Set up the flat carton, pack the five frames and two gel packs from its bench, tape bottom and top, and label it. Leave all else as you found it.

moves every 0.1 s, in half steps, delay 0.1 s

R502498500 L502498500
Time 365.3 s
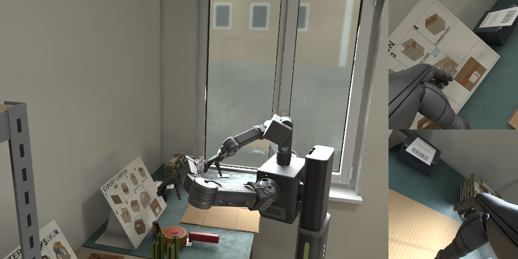C515 R532694737500600500413500549081t513490603i518589604m503590605r489590602l476588586e616639767 L478688651500600500587500451081t513510603i518411604m503410605r489410602l476412586e513644564

R502496500 L502496500
R502488500e498490500 L502488500e498488502
R502476500e498478500 L502476500e500476502
R502462498e498462500 L502462500e500462502
R502448498e498452500 L502448498e500454502
R502436498e500444498 L502434498e500444502
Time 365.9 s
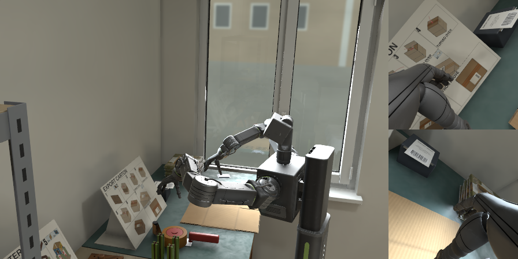C515 R532690737500600500413500549081t513490603i518589604m503590605r489590602l476588586e616634767 L478684651500600500587500451081t513510603i518411604m503410605r489410602l476412586e513639564

R502436500e500444500 L502436498e500444502
R502440500e500444500 L502438500e498444502
R502440500e498444500 L502440500e498444502
R502440500e498442500 L502438500e498442502
R502438500e498440500 L502438500e500440502
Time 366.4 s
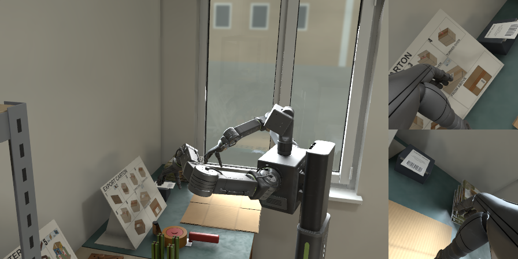C515 R532678737500600500413500549081t513490603i518589604m503590605r489590602l476588586e617623766 L478672651500600500587500451081t513510603i518411604m503410605r489410602l476412586e513628564

R502442498e498442500 L502442498e500440502
R502444498e498444500 L502444498e500444502
R502446498e498446500 L502446500e498446502
R502444500e498446500 L502444500e498446502
R502442500e498444500 L502442500e498444502
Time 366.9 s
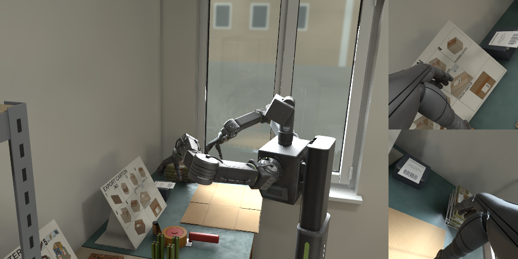C515 R532667737500600500413500549081t513490603i518589604m503590605r489590602l476588586e617612766 L478661651500600500587500451081t513510603i518411604m503410605r489410602l476412586e513617564

R502440500e498442500 L502440500e498442502
R502442500e498442500 L504442498e500440502
R502444500e498444500 L502444498e500442502
R502444500e498444500 L502444498e500444502
R502444498e498444500 L502444500e498444502
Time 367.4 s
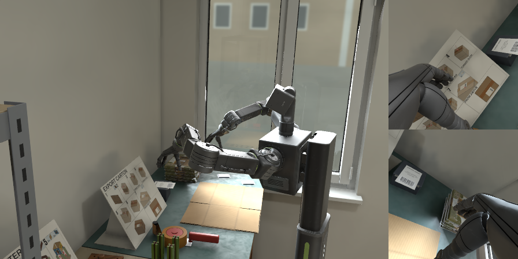C515 R532656737500600500413500549081t513490603i518589604m503590605r489590602l476588586e617600766 L478650650500600500587500451081t513510603i518411604m503410605r489410602l476412586e513606564

R502442498e498444500 L502442500e498444502
R502444498e498444500 L502444500e498444502
R504448500e498446500 L504448500e498446502
R504458500e496450502 L504456500e498448502
R502470500e496464502 L502470500e498462502
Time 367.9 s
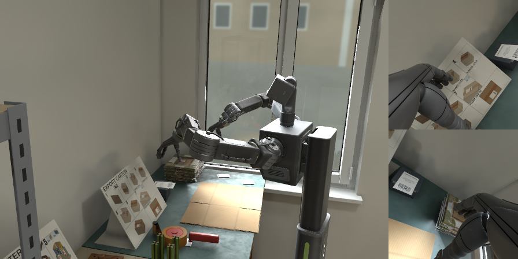C515 R532645737500600500413500549081t513490603i518589604m503590605r489590602l476588586e617590766 L478640651500600500587500451081t513510603i518411604m503410605r489410602l476412586e513596564

L502482500
hold
hold
hold
hold
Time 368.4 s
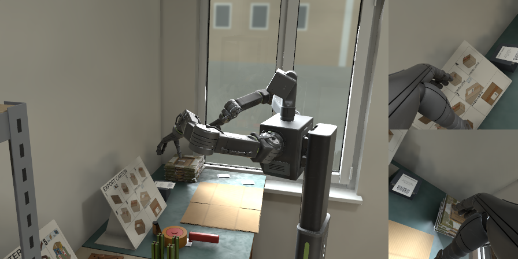C515 R532643737500600500413500549081t513490603i518589604m503590605r489590602l476588586e616587767 L478637651500600500587500451081t513510603i518411604m503410605r489410602l476412586e513593564

B499499501
B493496507
L504498498 B484490516
B475484525
R514494498 B467478534
B459472542
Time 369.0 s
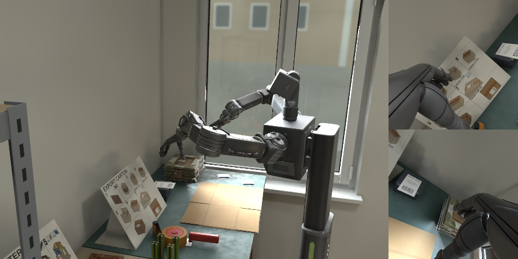C515 R535643733501600500410501545081t513490603i518589604m503590605r489590602l476588586e620587767 L486637643501600500590500455081t513510603i518411604m503410605r489410602l476412586e530593557

B453468548
B449465552
B446463556
B444461558
B444461559
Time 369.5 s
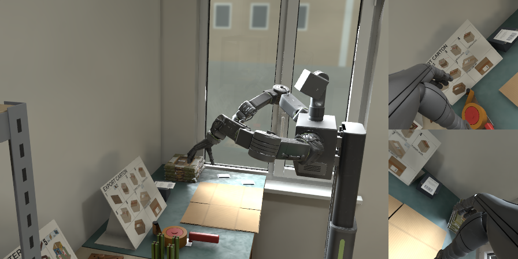C515 R552642720500600500404500527081t513490603i518589604m503590605r489590602l476588586e627587770 L520637623500600500596500473081t513510603i518411604m503410605r489410602l476412586e581593546

B446461557
B448464554
B452467549
L498500502 B458472543
B466477536
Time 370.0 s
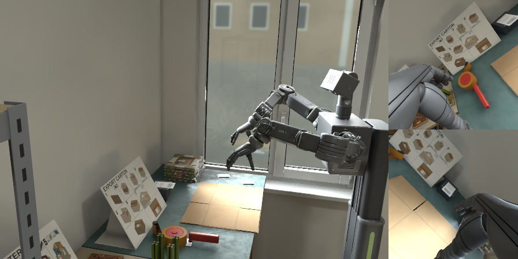C515 R571642711500600500400500507081t513490603i518589604m503590605r489590602l476588586e634587773 L559636609500600500600500493081t513510603i518411604m503410605r489410602l476412586e631593546

B473482528
B482488519
B491494509
hold
hold
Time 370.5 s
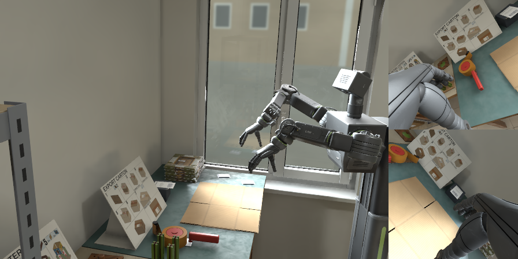C515 R578642708500600500400500500081t513490603i518589604m503590605r489590602l476588586e636587775 L574636606500600500600500500081t513510603i518411604m503410605r489410602l476412586e646593548

hold
hold
hold
hold
hold
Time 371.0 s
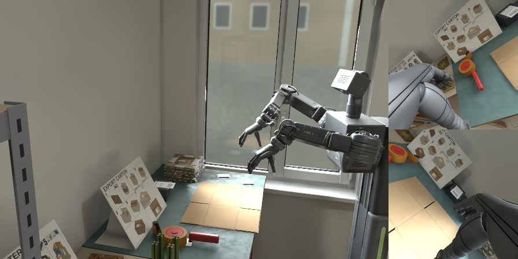C515 R578642708500600500400500500081t513490603i518589604m503590605r489590602l476588586e636587775 L574637606500600500600500500081t513510603i518411604m503410605r489410602l476412586e647593548

hold
hold
hold
hold
R506512488486506494500t500504501i500496501m500496500r500496500l500497502 L500506512502506502500t500497501i500504501m500504500r500504500l500503502
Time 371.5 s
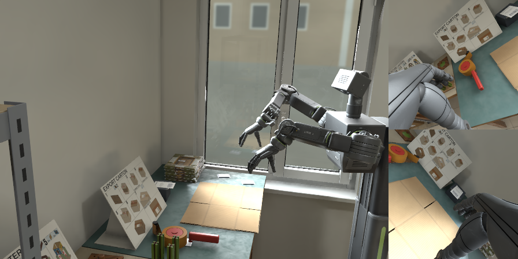C515 R578643708500600500400500500081t513490603i518589604m503590605r489590602l476588586e636587775 L574637606500600500600500500081t513510603i518411604m503410605r489410602l476412586e647593548

R508526474472512488500t500509501i500491501m500491500r500491500l500493504 L496514524504514502500t500491501i500509501m500509500r500510500l500507504
R510542458454520480500t500511501i500488501m500488500r500488500l500491504 L492526538506522504500t500488501i500512501m500512500r500512500l500509504
R512552446440528474500t500513500i500488500m500488500r500488500l501490504 L490532548506526506500t500488500i500512500m500512500r500512500l501510504
R516554442434534468500t500511500i500489500m500488500r500488500l501491503 L490534552506528506500t500489500i500511500m500512500r500512500l501509503
R520554440432538464500t500512500i500489500m500488500r500488500l500490502 L492534554508528506500t500489500i500511500m500512500r500512500l500510502
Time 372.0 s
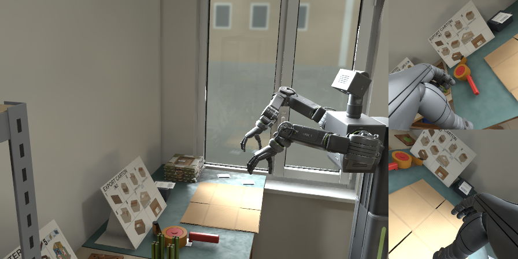C515 R579649700510596476401512509060t513503605i518575605m503576605r490576602l477577591e634593776 L572641612498600503599502489061t513497605i518425605m503424605r490424602l477423591e644594549

R524548444434542462500t500513500i500489500m500488500r500488500l500487501 L492534554508526506500t500487500i500511500m500512500r500512500l500513501
R526544444434544462500t500508500r500492500l500493500e494544506 L492532552508526506500t500488500i500512500m500512500r500512500l500512500
R526540448436546460500t500509499i500496499m500498499r500495500l500495499 L490532550506524506500t500490500i500505500m500505500r500505500l500509499
R526536452438546458500t500499500i500498500m500498500l500501500 L490532548506522506500t500497500i500506500m500505500r500505500l500503500e470506520
R526532456440546456500t500503500i500497500m500496500r500497500l500497500 L490532548506520506500t500497500m500503500l500502500
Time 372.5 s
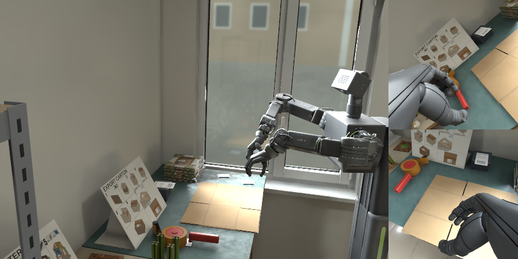C515 R584658688519572433414544524034t513517604i518563605m503564605r490563602l477564592e633602777 L570647622496600508596506472030t513481605i518439606m503439605r490439602l477439592e638597552

R526530460442546454500t501508499i500494500m500496500 L492532548506520506500t500498499i500504499m500502499r500503500
R526528462442546452500t500501500i500498500m500499500l500499500 L492530548506518506500t501489497i500507498m500504499
R526528464444546452500t500506499i500496500m500498500l500499500 L492530546506518506500t500498500i500501500m500501500
R526526468446546450500t499497500i500501500m500499500l500499500 L492528546504516506500t500494499i500503500m500502500
R524526470446546450500 L494530546504516506500t499504502i500496501m500499501
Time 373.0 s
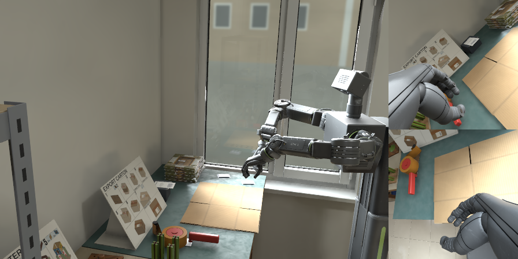C515 R588662679510535407441578523025t513521604i518558605m503560605r490560602l477563592e634612778 L567654631493599512591511460019t513475603i518445605m504443605r490442602l477440592e633599555

R524524474446544448500t500497501 L494528546504514504500
R524526476446544448500 L492528544504514504500t500504501
R522526478446544448500 L492528544504514504500i500499500
R522526480448544446500 L492528546504512506500
R522526482448542444500 L494528544504512506500
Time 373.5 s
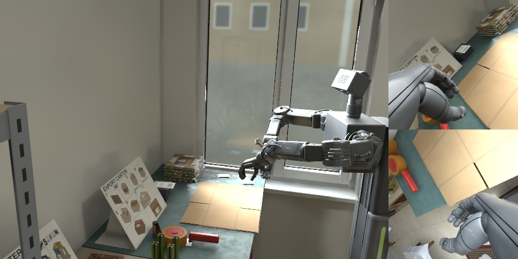C515 R591666674486500401477597503028t513519605i518559605m503559605r490560602l477562592e636623780 L565660640492599515586514452024t513479605i518442605m503442606r490442602l477440592e627602560

R522526484446540444500 L494528546504512506500e472516528
R520526486446538444500 L494528544504510504500e472516530
R520528488446538444500 L494530544502510504500e470520534
R520528490446538442500 L494530546502510504500e472524532
R520530492444536442500 L492528546502508506500e472526534
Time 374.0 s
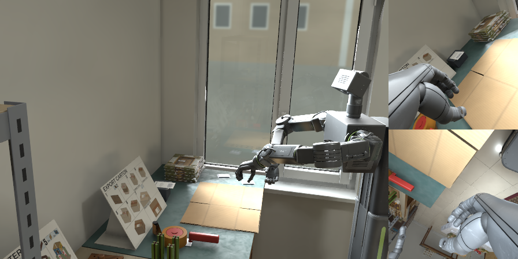C515 R594671671456477413511595469028t513519605i518559605m503559605r490560602l477562592e643639780 L563665649490598518582518446024t513479605i518443605m503442606r490442602l477440592e621606566

R518532496444534442500 L494530546502508504500e474522534
R518534498444534442500 L494530546502508504500
R516534498444532442500 L494530546502508506500
R516534500442532444500 L494530546502506506500
R516536502440530444500 L494530548502506506500
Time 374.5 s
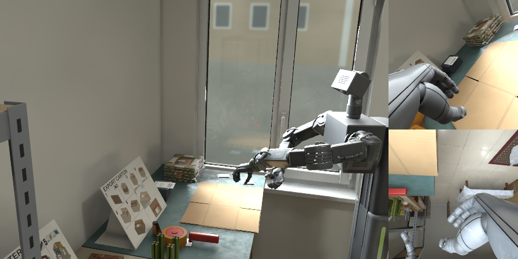C515 R596677671428472437533567433028t513519605i518559605m503559605r490560602l477562592e656656777 L561671658488597519578521441024t513479605i518443605m503442606r490442602l477440592e616611573

R516538504440528444500 L494530548502506504500
R516538504440526444500 L494532550502506504500
R516538506440524444500 L494534550502506504500
R516538508438524444500 L494534550502504506500
R516538510436522446500 L494532552502504506500
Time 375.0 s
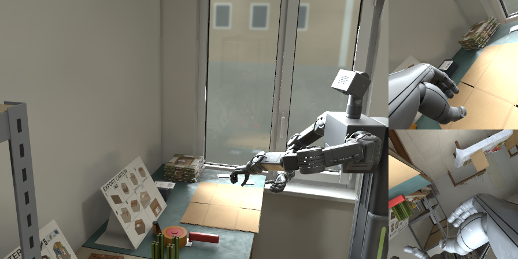C515 R598685673409484461535520409028t513519605i518559605m503559605r490560602l477562592e660661774 L559678668486597521575524439024t513479605i518443605m503442606r490442602l477440592e612618580

R516540512436522446500 L496534552502504506500
R514542514434520446500 L494536554502504506500
R514542516434518448500 L494536554502504506500e488536550
R514542516432518448500 L496538556502504506500e488536556
R514542520432518450500 L496538558
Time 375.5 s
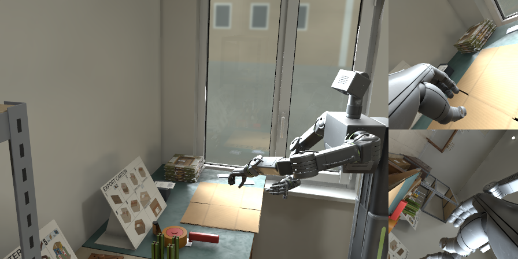C515 R600694676403506477520468407028t513519605i518559605m503559605r490560602l477562592e662665771 L558685679484596522573527437024t513479605i518443605m503442606r490442602l477440592e610625589

R514542522432518450500 L496540560502502506500
R512542526430516452500 L496542562502502506500
R512542530430516454500 L496544564500502508500
R510542532428516454500 L496544568500502508500
R510542536428516454500 L496548570500500508500
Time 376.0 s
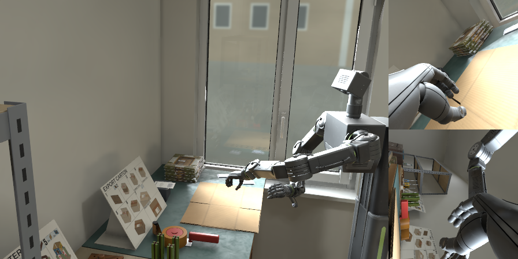C515 R602703681406529480492427432028t513519605i518559605m503559605r490560602l477562592e666669768 L556693691480595523570530436024t513479605i518443605m503442606r490442602l477440592e609634602

R510540542426516456500 L496550574502500508500
R508538546428516458500 L496552576502500508500
R506534542438514464500 L496548568
R504526536450512472500 L498538556500500506500
R504516522468508482500 L500524536
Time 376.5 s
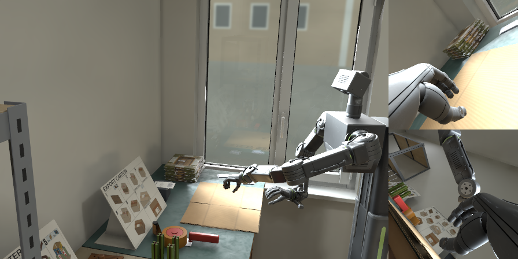C515 R603711689415544471463411474028t513519605i518559605m503559605r490560602l477562592e670671767 L555703705477594523569533435024t513479605i518443605m503442606r490442602l477440592e611644617

R502508512
hold
hold
hold
hold
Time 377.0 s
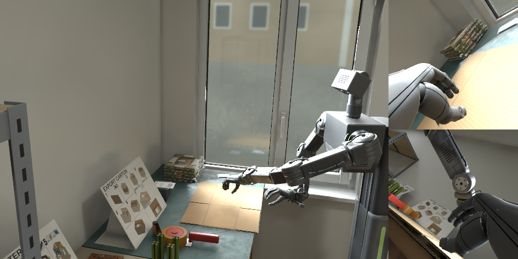C515 R604713692416545469457411484028t513519605i518559605m503559605r490560602l477562592e670671767 L554706708475594523568534436024t513479605i518443605m503442606r490442602l477440592e612645620

hold
hold
R504498496
L504496496
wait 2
L502498498
R502498498
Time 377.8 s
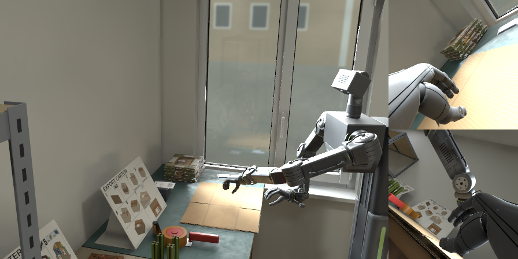C515 R604713691416545469457411484028t513519605i518559605m503559605r490560602l477562592e670671767 L554705708475594523568534436024t513479605i518443605m503442606r490442602l477440592e612645620

hold
R500498498 L502500498
R492504500 L502512498
R484508502 L500528498
R474514504 L500544498
R470516506 L500552498
R474514506 L502550496502498500500
R482512504 L502542496e526538518
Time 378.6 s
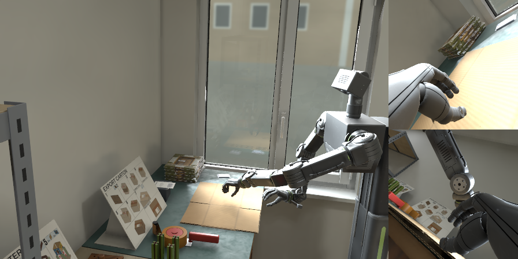C515 R600715692416545469458411484028t513519605i518559605m503559605r490560602l477562592e668672766 L554712708475594523568534435024t513479605i518443605m503442606r490442602l477440592e615650623

R490508500 L502530496e522532514
R494504498 L502520498e518526512
R498502498 L502512498500500502500e512514510
Le508508508
hold
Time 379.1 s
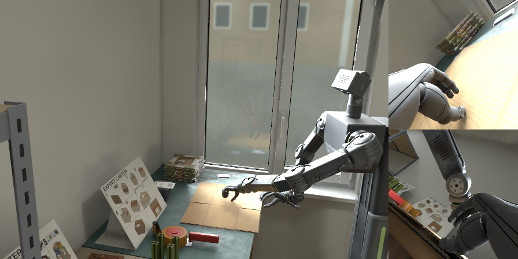C515 R598716692416545469458411484028t513519605i518559605m503559605r490560602l477562592e667672765 L554717708475594524569535436022t512477604i518443605m503442606r490442602l477440592e618654625

Lt500503500
hold
Lt500504501
hold
Lt500505502
R500500500
hold
Lt500506501
hold
Lt500507501
hold
R500498500
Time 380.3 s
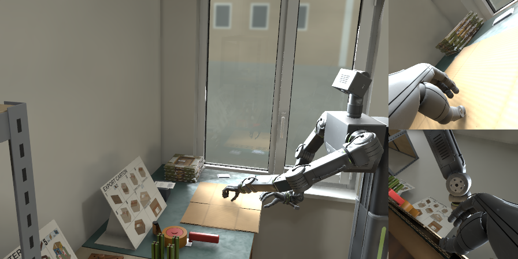C515 R598716693416545469457411484028t513519605i518559605m503559605r490560602l477562592e667672765 L554717708475594524569534436023t513477604i518443605m503442606r490442602l477440592e618654625

Lt500507501
R498500502 Lt500508501
R492504504
R486504506
R480504506 Lt500508502
R478500506
R476500506 Lt501509502
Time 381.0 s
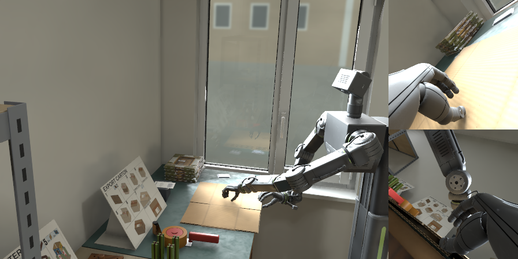C515 R595717694416545469458411484028t513519605i518559605m503559605r490560602l477562592e666672765 L554717708475594524569534436023t512478604i518443605m503442606r490442602l477440592e618654625

R478496508
R480492510
R482490514t497503499 Lt501511501
R486490514t495504499
R490492512t493506499 Lt501513501
